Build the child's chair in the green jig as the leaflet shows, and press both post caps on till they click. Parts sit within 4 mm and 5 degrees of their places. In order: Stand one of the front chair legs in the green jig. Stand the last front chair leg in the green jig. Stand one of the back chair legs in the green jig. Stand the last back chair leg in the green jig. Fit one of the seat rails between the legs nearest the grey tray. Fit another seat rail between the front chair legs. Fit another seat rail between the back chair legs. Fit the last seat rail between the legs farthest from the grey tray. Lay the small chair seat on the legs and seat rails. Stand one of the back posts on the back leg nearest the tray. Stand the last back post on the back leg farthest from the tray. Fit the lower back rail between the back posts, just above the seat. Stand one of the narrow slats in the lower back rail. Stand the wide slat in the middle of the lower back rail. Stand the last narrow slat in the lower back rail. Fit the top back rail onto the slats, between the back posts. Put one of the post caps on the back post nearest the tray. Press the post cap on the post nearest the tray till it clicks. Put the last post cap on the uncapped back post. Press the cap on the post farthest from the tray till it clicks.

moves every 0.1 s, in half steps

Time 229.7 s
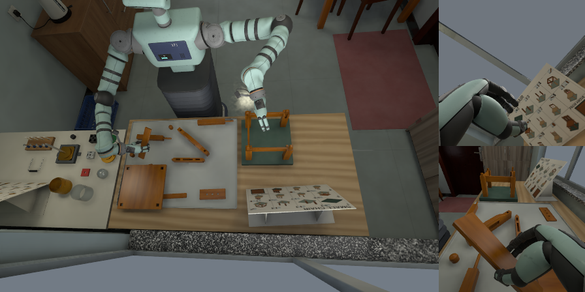C567 R366765365519575563587517454030t513516605i518559605m504559605e320729419 L520711353522589461488542590025t513479604i518441606m503442606e546681455

R551452480537540502500
R549452481538538504500
R549452481536538504500
R551452480535538502500
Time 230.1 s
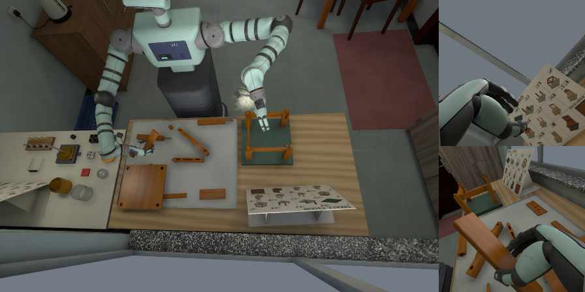C567 R378755360538556574570536438030t513516605i518559605m504559605e325724413 L520711353522589461488542590025t513479604i518441606m503442606e546681455

R549452483537538502500
R549452483538540504500
R549452483538540504500
R549452483537540502500
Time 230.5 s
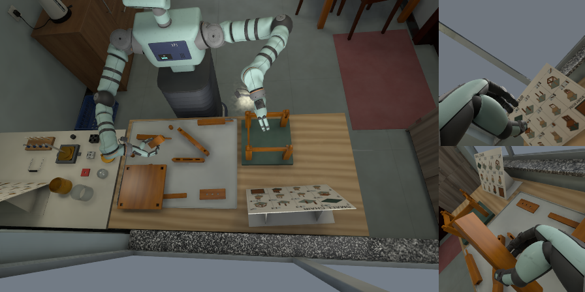C567 R390744356559535573549557434030t513516605i518559605m504559605e329719410 L520711353522589461488542590025t513479604i518441606m503442606e546681455

R550454485537538502500
R546454486535536502500
R542456486533534503500
R537462490527530502500
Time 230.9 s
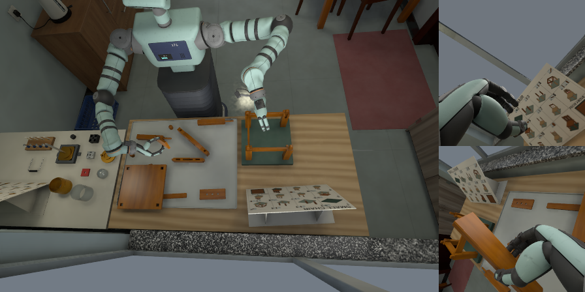C567 R401734352576518562530575441030t513516605i518559605m504559605e331715408 L520711353522589461488542590025t513479604i518441606m503442606e546681455

R529470493523524501500
R520478496516518500500
R512484497511512502500
R504490501
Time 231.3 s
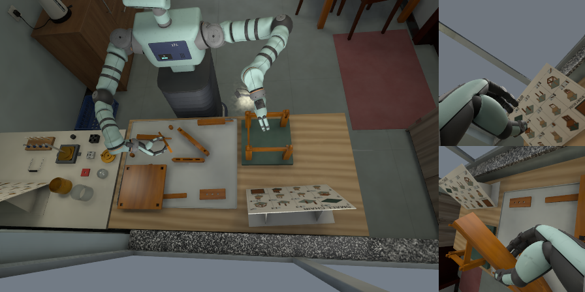C567 R406730350583512554523581447030t513516605i518559605m504559605e332712407 L520711353522589461488542590025t513479604i518441606m503442606e546681455

hold
R498496502
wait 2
B499504500
B497511500
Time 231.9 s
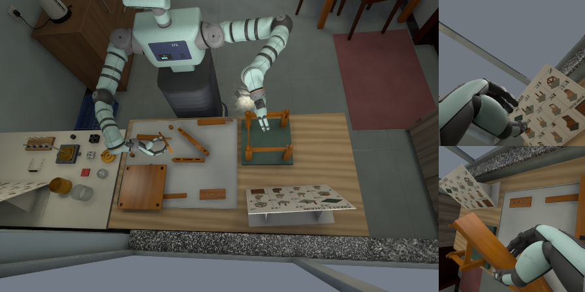C567 R406730350583512554523581447030t513516605i518559605m504559605e333712407 L520711353522589461488542590025t513479604i518441606m503442606e547681455

B494518500
B491526500
B489534500
B487540500
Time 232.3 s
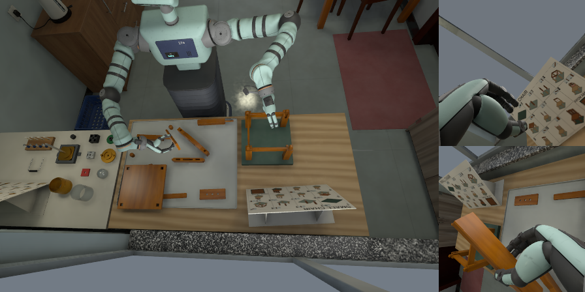C567 R417730353583512554523581447030t513516605i518559605m504559605e344712410 L531711356523589461488542590025t513479604i518441606m503442606e558681459

B485546500
B484551500
B483555500
B481560500
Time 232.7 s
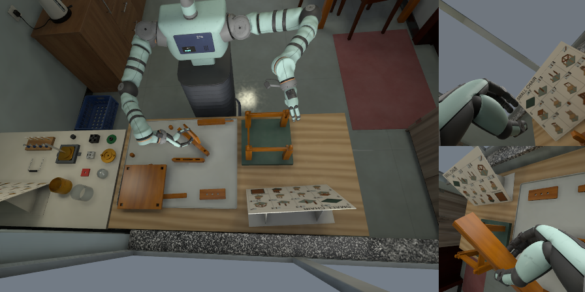C567 R440730359583512554523581447030t513516605i518559605m504559605e367712416 L554711362523589461488542590025t513479604i518441606m503442606e580681465

B480563500
B479565500
B479565500
B479566500
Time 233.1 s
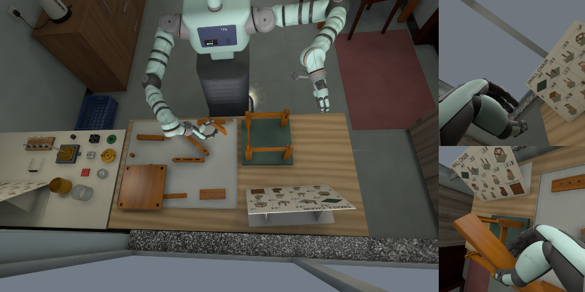C567 R470730367583512554523581446030t513516605i518559605m504559605e396712424 L583711370522589461488542590025t513479604i518441606m503442606e609681472

B480565500
B480563500
B480561500
B482557500
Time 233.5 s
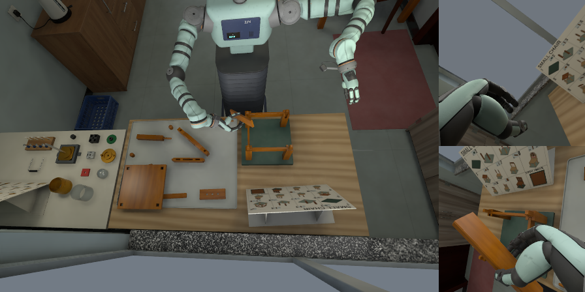C567 R499730374583512554523581447030t513516605i518559605m504559605e424712431 L612711377522590461488542590025t513479604i518441606m503442606e638681480

B484552500
B485547500
B486542500
B489535500
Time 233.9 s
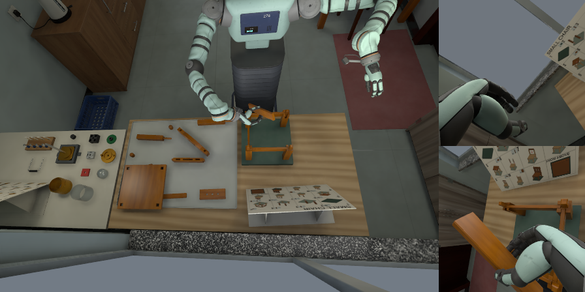C567 R520730380583512554523581447030t513516605i518559605m504559605e446712437 L634711383522590461488542590025t513479604i518441606m503442606e660681485

B491528500
B493521500
B496513500
B498505500
